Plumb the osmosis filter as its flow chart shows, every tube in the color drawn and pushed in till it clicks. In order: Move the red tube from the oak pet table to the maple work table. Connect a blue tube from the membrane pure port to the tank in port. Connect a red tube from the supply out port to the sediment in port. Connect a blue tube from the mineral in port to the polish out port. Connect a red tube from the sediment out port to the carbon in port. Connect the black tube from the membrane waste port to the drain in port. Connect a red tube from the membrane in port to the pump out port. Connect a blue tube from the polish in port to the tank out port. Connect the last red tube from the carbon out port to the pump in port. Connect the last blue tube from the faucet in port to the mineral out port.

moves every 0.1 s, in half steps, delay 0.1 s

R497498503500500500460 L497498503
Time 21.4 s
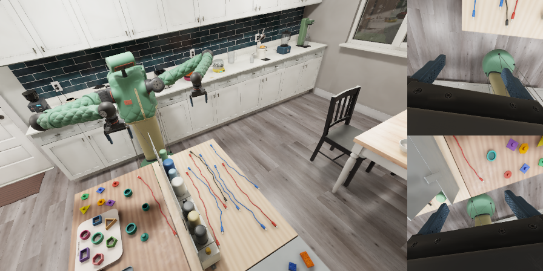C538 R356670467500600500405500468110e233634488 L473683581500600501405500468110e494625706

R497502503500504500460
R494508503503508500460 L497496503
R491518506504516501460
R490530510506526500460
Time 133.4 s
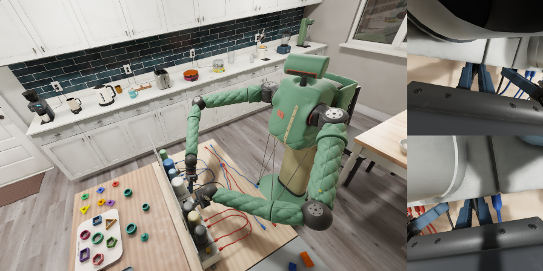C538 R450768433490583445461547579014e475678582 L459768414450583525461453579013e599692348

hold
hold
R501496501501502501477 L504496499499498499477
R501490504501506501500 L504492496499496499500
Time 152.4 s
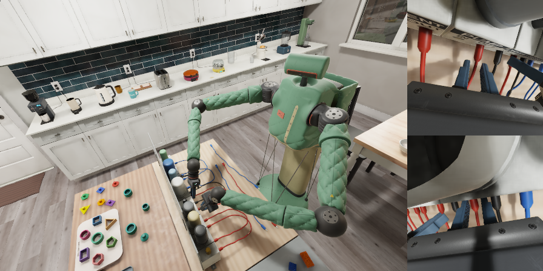C538 R454768424488586451460541582024e475679571 L471768406452586519460459582023e611696343

R501490504501504501500 L504492499499494499500
R501482507503512503500 L507484496497488500500
R503472514506522503500 L511470495496478499500
R504462521507530502505 L516462490493470496523
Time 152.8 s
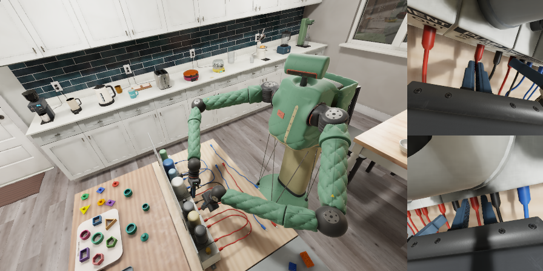C538 R454766426483587454466539586024e474677571 L472766405452586514453461579005e611695343

R505458526508534503500 L524454485492464494500
R511462531508536503500e497476483 L534448481492462494500
R522468540510538504500e499480490 L553448477492460494500e507474490
R530482551511538503500 L564480477493462493500e509490494
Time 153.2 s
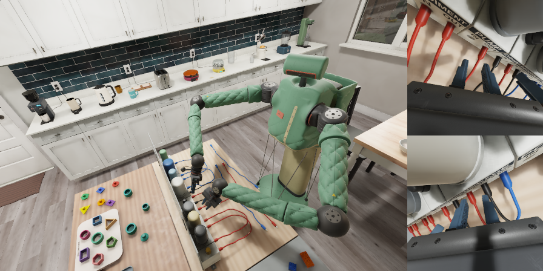C538 R456758432471589465489533594029e474670572 L478758401454589497432467565028e613691341

R534500559511538500500 L567500477493462493500
R536510566510538499500 L573510477494462491500
R540510567510538499500 L574508476494462491500
R543506570510538499500 L577506476494462491500
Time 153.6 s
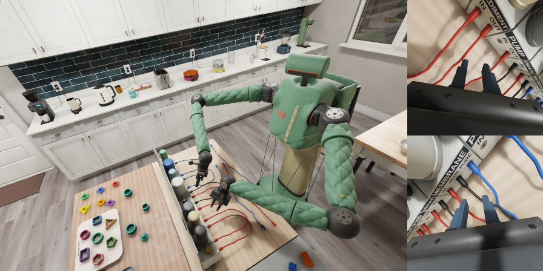C538 R463759445463591481516526595029e474670576 L493759396462591482415473545028e619690338

R547504569510538499500 L580504476494462491500
R544504569509538497500 L578504477497462491500
R544506569510538496500e501510504 L580506476499462490500
R544506569510538496500e501510504 L580506476499462490500
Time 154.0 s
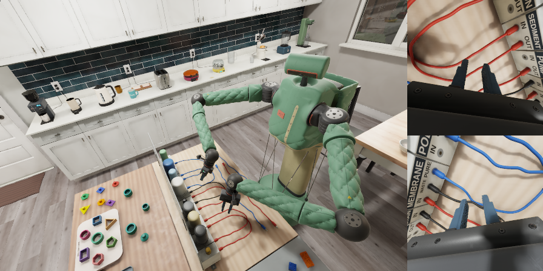C538 R473761459462592497542520589029e474671580 L510761391474592471404480520028e627691336

R544506566510538496500e500508508 L578504477499462490500
R544508569509538494500 L580506476499460490500
R543506570510538493500 L578504477499462490500
R543504570509538492500 L577504476499462490500e526498495
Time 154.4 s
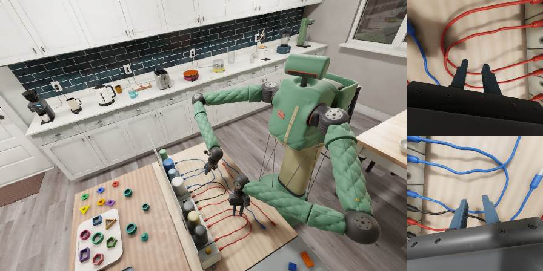C538 R481763473467593513565513575029e475673584 L526762385489593465401486493028e635692334

R544506569507538493500 L578504477500462489500
R544506569507538493500 L580504476502462490500
R544506569506538492500 L578506477503462492500
R544506566506538492500 L577504476503462492500
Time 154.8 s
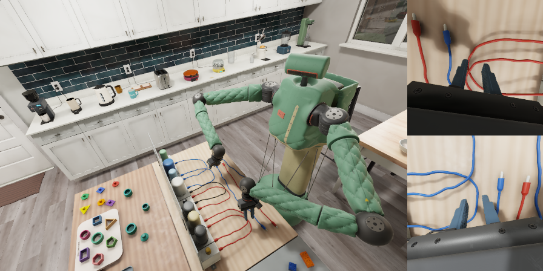C538 R491764487477594526584506555029e476676591 L542764380505594466406493466028e644691332

R537506559504532493500 L574504479503464492500
R529502544503524494500 L568504481503466492500
R518500530501516496500 L554502484503474494500
R508500514503508497500 L536500491501484496500
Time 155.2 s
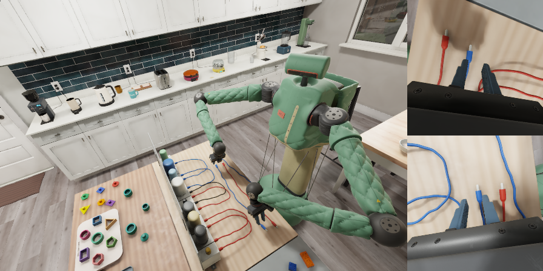C538 R497765497486594531592501538029e478679598 L556765375518594471416499445028e655691330

R503500506 L516498496500492497500
R501500501500500500500 L504498501
hold
R500496503 L500496503500500500500
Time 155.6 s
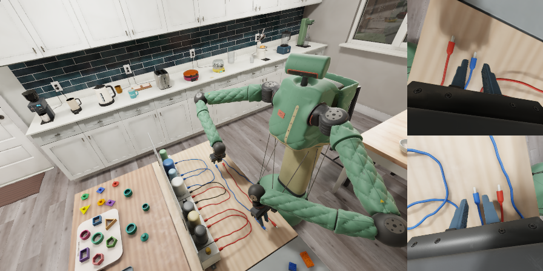C538 R497766497487594532593500537029e478679598 L558765375520594472419500442028e656691330

hold
hold
R503498503
hold
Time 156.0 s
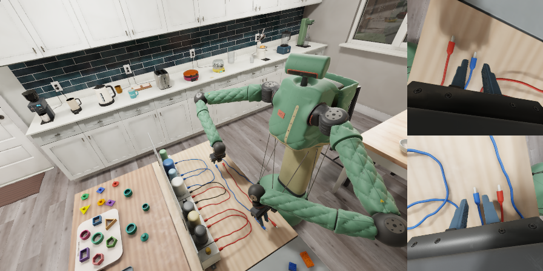C538 R497765497487594532593500537029e478679598 L558765375520594472419500442028e656691330

hold
R501496501
hold
hold
R500510503 L503508503
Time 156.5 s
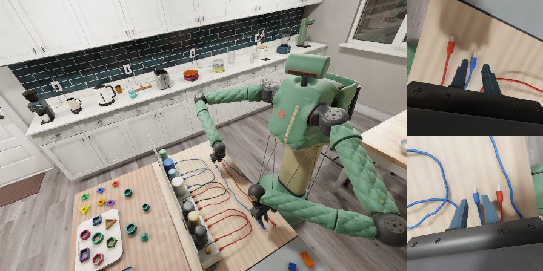C538 R497765497487594532593500537029e478679598 L558765375520594472419500442028e656691330

R500524503 L503522503
R503540503500502500500e499516484 L503538503500502500500
R501546501e500524483 L501546504
R501544501e500524489 L501544504500502500500
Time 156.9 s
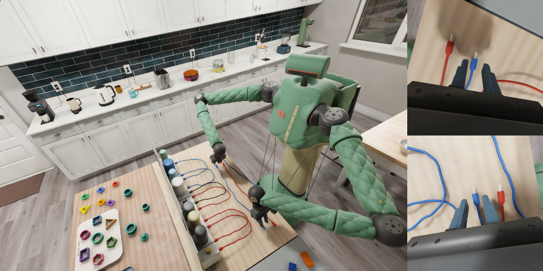C538 R497773497487594532593500536029e478682596 L558773375520594472418500443028e656694331

R500536503 L501534504
R500522503 L503520503
R501512501 L503512503
R501504501
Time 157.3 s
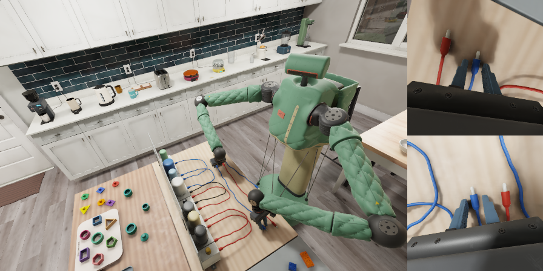C538 R497778497487594532593500536029e478685595 L558779375520594472418500443028e655696332

hold
hold
R500498503500500500472 L500498500500500500472
hold
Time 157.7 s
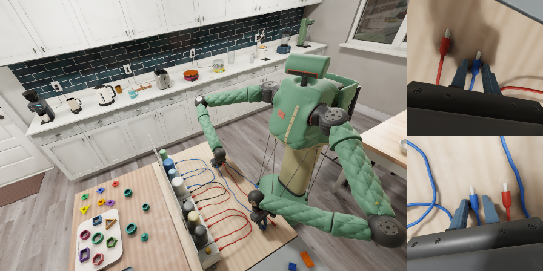C538 R497779497487594532593500536029e478685595 L558779375520594472418500443028e655696332

L500496503
hold
hold
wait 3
R499486501497496500500 L499486501501506501500
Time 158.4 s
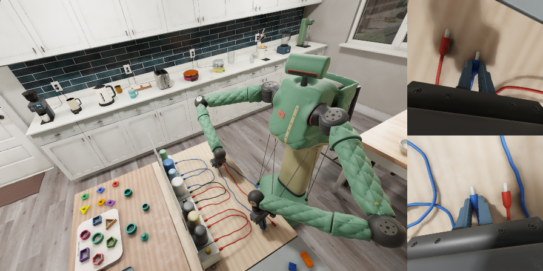C538 R497779497487594532593500536014e478685595 L558779375520594472418500443014e655697332

R494472500494490500500 L494470500501510504500
R489450497492482500500 L487450498504518507500
R482436495490476501500 L477436500506526509500
R472438497490472501500 L459436509506530509500
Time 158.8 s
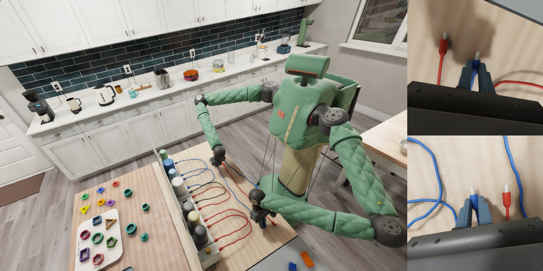C538 R495772496485595527589502545014e478680600 L556772374513595472412498452014e658692330

R463452499490468501500 L439446517506530509500
R452464499489466500500 L416456531506532509500e439492503
R446474502490468498500 L405466539508534509500e421496510
R445478503492468500500 L402470542507534507500
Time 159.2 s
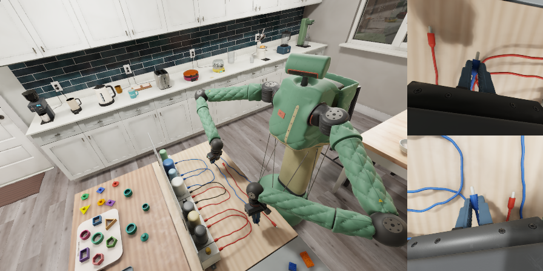C538 R487763496479597515577506564014e480674608 L542762379501597475404494473014e648690331

R446480505490468501500 L403472544507532507500
R446478505489466500500 L406474552508532509500
R448478506490466498500e511484534 L411480558507532507500
R448480503490468498500e508484523 L417488566504534507500
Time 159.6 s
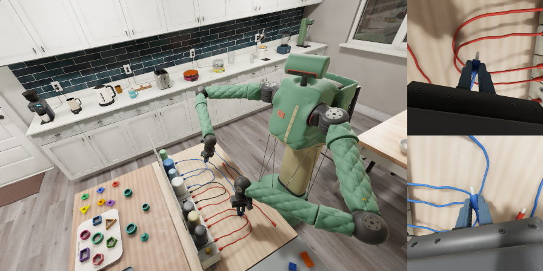C538 R475759496478597504559511580014e482670617 L521757388491598481401490496014e632691334

R448482500492468500500 L419494575504534507500
R446486496492468500500 L421502579501534507500
R445490492493468501500 L422500578500532508500
R446496488494468503500 L426502579498530507500
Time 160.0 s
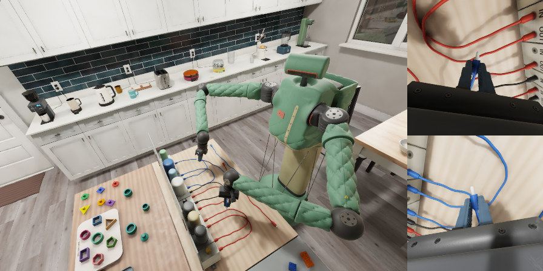C538 R462756495479597492537516592014e484668622 L502757406482597486404485522014e615693341

R448498486494468503500 L425502581498532507500e412506544
R449500485496468504500 L425504578497532508500
R449502485494468506500 L427502577498530510500
R449508485493468507500 L426504579500530508500
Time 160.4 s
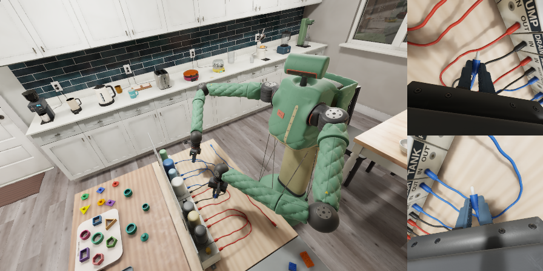C538 R452757493479597484516519597014e484669622 L488758420475596489411482542014e598694349

R449510485494470508500 L424502579500532508500
R449512485494470508500 L425504581500532508500
R454512484494470508500e492512477 L427504577500532508500
R465516484491470508500e493510481 L427502577500532508500
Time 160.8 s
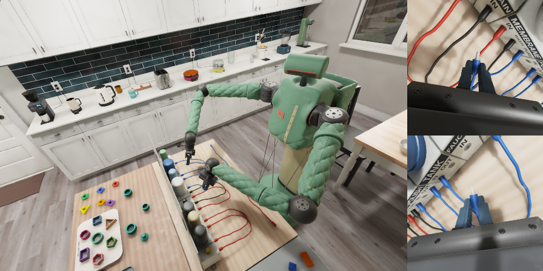C538 R440760490479595475493524597014e484670621 L471759437468595495424477561014e583696360

R476518484491470508500e495518483 L428502575501530510500
R485522484491472508500e495522483 L432508571501530510500
R489520483491472508500e496526484 L435512560501530510500
R492520483491474508500e496526484 L446522539501528510500
